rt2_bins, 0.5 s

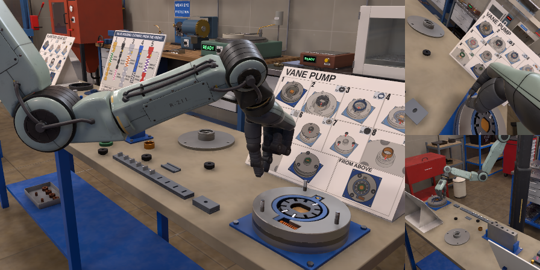R 632 219 103, -1 0 -100, 50 86 0, 1, tips 19 41 149, 21 70 151, 8 54 76, -13 52 67. Base. Camera 622 -575 430, -14 94 -31, 99 15 0

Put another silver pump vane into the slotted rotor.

0 192 101 113 127 128 139 255 128 128 128 128 128 128 128 128 128 128 128 128 128 128 128
